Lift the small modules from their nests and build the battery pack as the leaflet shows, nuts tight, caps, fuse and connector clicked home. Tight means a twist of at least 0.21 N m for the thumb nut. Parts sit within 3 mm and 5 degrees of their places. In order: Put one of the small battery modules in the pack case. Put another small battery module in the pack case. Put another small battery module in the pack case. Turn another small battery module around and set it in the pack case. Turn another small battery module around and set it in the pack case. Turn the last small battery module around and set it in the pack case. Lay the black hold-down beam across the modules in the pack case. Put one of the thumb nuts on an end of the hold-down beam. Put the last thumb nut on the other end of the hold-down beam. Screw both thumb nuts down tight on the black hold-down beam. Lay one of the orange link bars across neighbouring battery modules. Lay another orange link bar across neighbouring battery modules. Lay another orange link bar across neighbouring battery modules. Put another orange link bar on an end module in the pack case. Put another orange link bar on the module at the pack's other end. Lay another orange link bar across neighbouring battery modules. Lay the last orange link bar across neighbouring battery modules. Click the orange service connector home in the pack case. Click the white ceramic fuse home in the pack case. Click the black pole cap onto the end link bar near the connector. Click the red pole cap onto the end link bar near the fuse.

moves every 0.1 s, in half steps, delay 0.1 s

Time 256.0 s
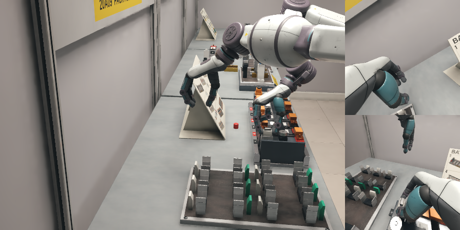C521 R584633576494591458401501515012t522535653i523579654m509556578e635546702 L524606571499600506599502487035t521470653i534415655m510415655e618542471

hold
R498512498t502523493i504478493
R498508498t500508498i501492498e498494494
R498506498t500499500i500501500
hold
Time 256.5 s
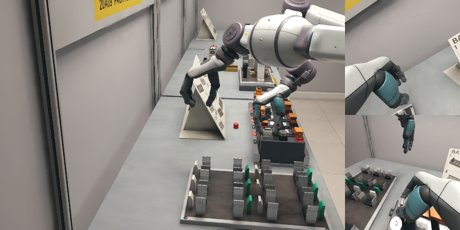C521 R584633576495591458401501515013t522534653i523579654m509556578e635545701 L523606571499600506599501487035t521470653i534415655m510415655e618542471

R500502500i500501500
R500490500t501500500
R500470500t500498500i499503500
R500450504502502500500i499502500m500500501
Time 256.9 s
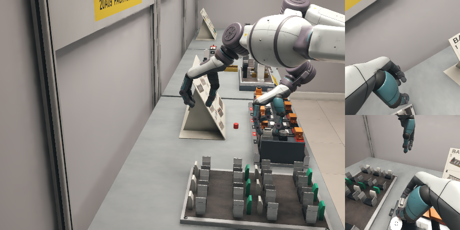C521 R583632576495591458401501515016t522532653i523581655m509556578e635544702 L523606571499600506599501487035t521470653i534415655m510415655e618542471

R506442526502518500500t500496500i499505500m500499504
R512444551504536500500t499494500i499507500m500499507e529448508
R519450585506560498500m500500507e532440503
R523456610510580495500m500500507e528440496
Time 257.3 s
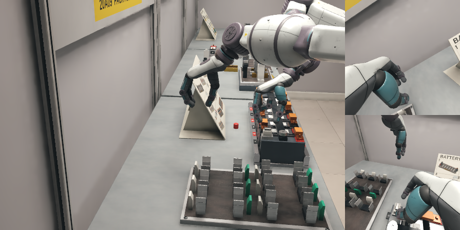C521 R585621584488591461405501532024t522527653i522588655m509555584e641534703 L523606571499600506599501487035t521470653i534415655m510415655e618542471

R526466620511590493500t500499500m500499506e519450490
R522474621511592491500m500500503e513458485
R520482621511592491500m500500503e509466483
R518484621509592489500e509474491
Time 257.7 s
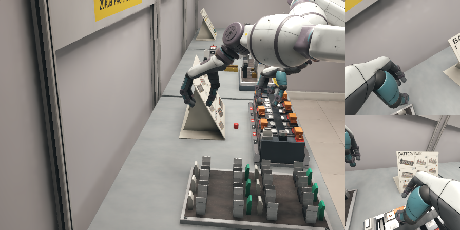C521 R589614610472593478443503582027t521525653i522590655m509555590e646526703 L523606571499600506599501487035t521470653i534415655m510415655e618542471

R516488621507592487500e510486501
R514490621507592487500m500500501e511494509
R514492621505592488500e514504519
R512494619503592488500e516514529
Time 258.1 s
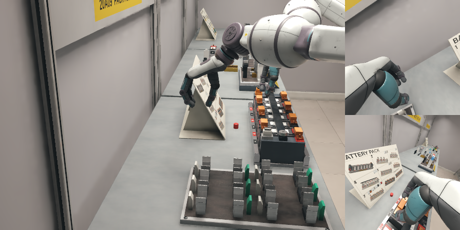C521 R593611636472596498506503600027t522525653i522590655m509555592e649525707 L523606571499600506599501487035t521470653i534415655m510415655e618542471

R508500620499592488500e519522537
R506502622497592488500e526526544
R506504622497592488500e530530550
R508508622495592490500e535536553
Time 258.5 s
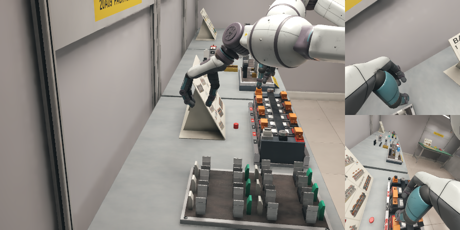C521 R595611661483598511566503575027t522525653i522590655m509555592e655530717 L523606571499600506599502487035t521470653i534415655m510415655e618542471

R506512620493592493500e543536557
R506516622492590495500e545540556
R504518620492590497500e551542558
R504522620490590499500e555540556
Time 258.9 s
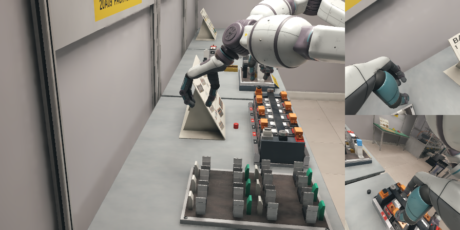C521 R597613686495599512598502518027t522525653i522590655m509555592e665538729 L523606571499600506599502487035t521470653i534415655m510415655e618542471

R504532620490590499500
R504540618490588501500
R503554614492588505500e565576559
R503572610493584507500
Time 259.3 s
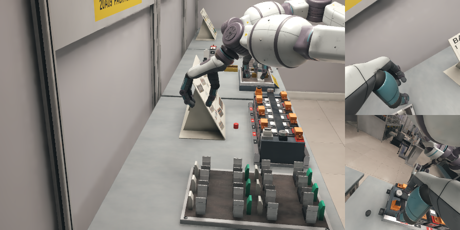C521 R598620711501600505589501454027t522525653i522590655m509555592e678550741 L523606571499600506599502487035t521470653i534415655m510415655e618542471

R503594588495566506500
R501606560496546504500
R500594528498524504500
R499570506
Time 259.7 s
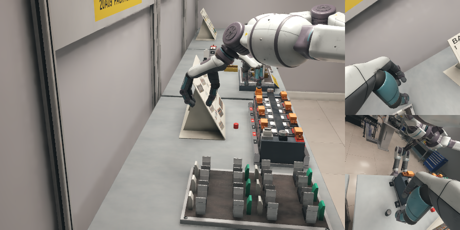C521 R598640728500600500560500420027t522525653i522590655m509555592e685563746 L524606571499600505599502487035t521470653i534415655m510415655e618542471

R498536496
hold
hold
hold
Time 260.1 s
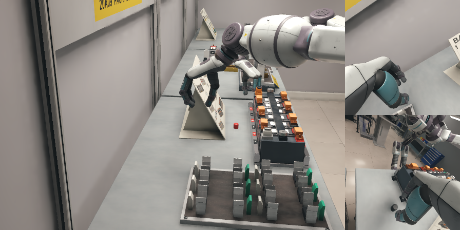C521 R598647728499600500559501419027t522525653i522590655m509555592e685564747 L523606571499600506599501487035t521470653i534415655m510415655e618542471

R500500500
hold
R500510500t500504500i501497500
R502524500i500497500
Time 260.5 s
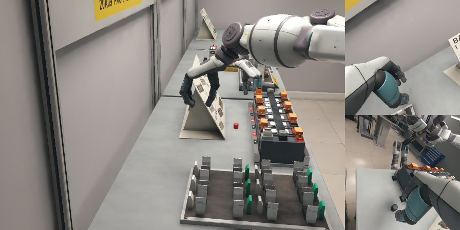C521 R598647728499600500559501420025t522526653i522589655m509555592e685565747 L523606571499600506599501487035t521470653i534415655m510415655e618542471

R502538502500498498500t500511498i501490498m500500498
R502544502t500502500i500498500m499500500
R500546502t500505499i500495499m499500500
R500542500t500497501i500503501m500500502
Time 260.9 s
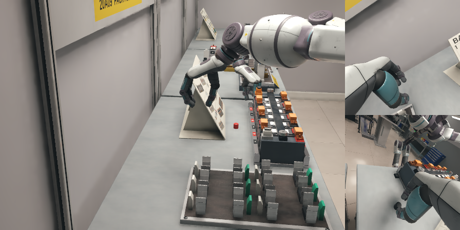C521 R598656728500600500560500420016t522533653i523584654m508554592e683568746 L523606571499600506599501487035t521470653i534415655m510415655e618542471

R500530500t500500501i500500501m500500501
R502516500t500503501i500498501
Rt500505500i500496500
R500500500t500506500i501494500
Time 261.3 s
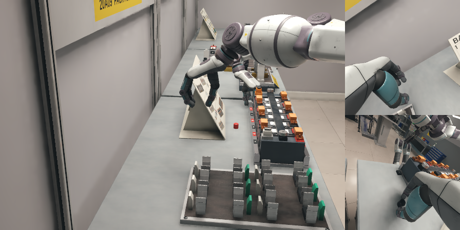C521 R599660728500600500560500420013t522535654i523582655m508554593e682569746 L523606571499600506599501487035t521470653i534415655m510415655e618542471

Rt500506500i501495500
Ri501495500
Rt500501500i500499500
Rt500509497i501491497m500500498
Rt501517494i502482494m500499496
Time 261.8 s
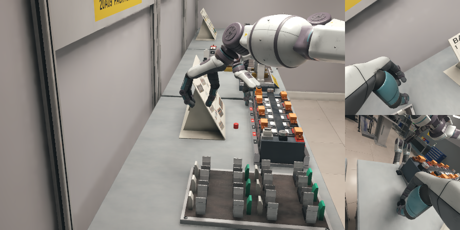C521 R598660728499600500560500420007t522539654i524578655m508554593e682569746 L523606571499600506599501487035t521470653i534415655m510415655e618542471

Rt502523492i503477492
Rm500500496
R500490500i504478492m500500496
R500472500m500500496
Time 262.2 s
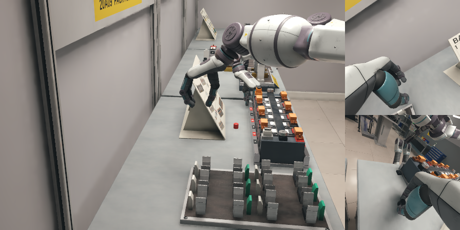C521 R598660728499600500560500420004t521541653i524576654m508554588e682569746 L523606571499600506599501487035t521470653i534415655m510415655e618542471

R510444497500496500500m500500496
R525418492500488500500
R549402482500476500500t503522492m500500496
R570400468500464500500
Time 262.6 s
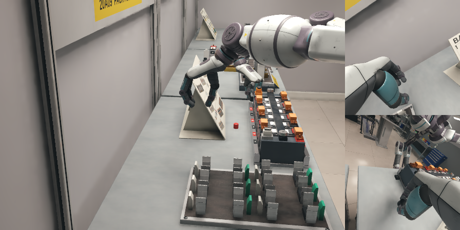C521 R602647727499600500565501424004t521541653i524576654m508554583e689565748 L523606571499600506599501487035t521470653i534415655m510415655e618542471

R584410453500452498500m500501497
R589426436500442498500
R584446421500438496500e529484506
R574466406500436496500e504480498
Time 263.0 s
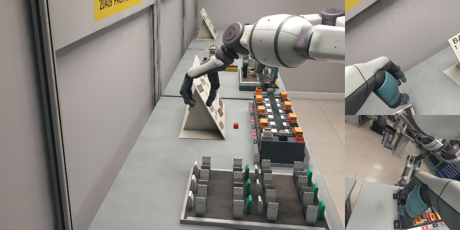C521 R619630716497600501588503452004t522541653i524576655m508555580e700562751 L523606571499600506599501487035t521470653i534415655m510415655e618542471

R555488411500444496500
R533512435500462496500
R515520465498480496500
R505514488
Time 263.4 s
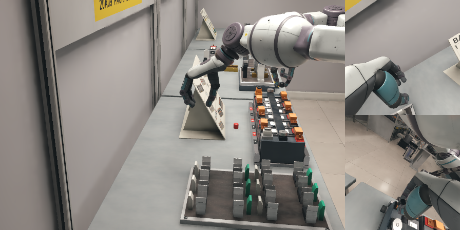C521 R629628700498600501599502484004t522541653i524576655m508555580e698560751 L523606570499600506599501487035t521470653i534415655m510415655e618542471

R502504498498498498500
hold
hold
hold
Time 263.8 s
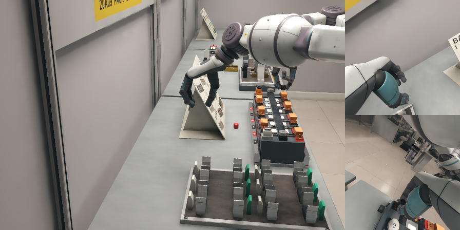C521 R630629700499600500599501486004t522541653i524576655m508555580e698561751 L523606571499600506599501487035t521470653i534415655m510415655e618542471

hold
R498502500502500500500
R498502500504500500500
R500502498504500498500
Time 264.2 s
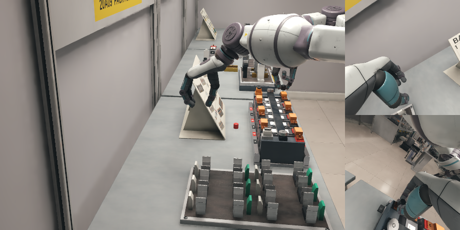C521 R630629699499600501599501486004t522541653i524576655m508555580e697560750 L523606571499600506599501487035t521470653i534415655m510415655e618542471

R500504498504500498500
R500506498
R500510500
R500510500
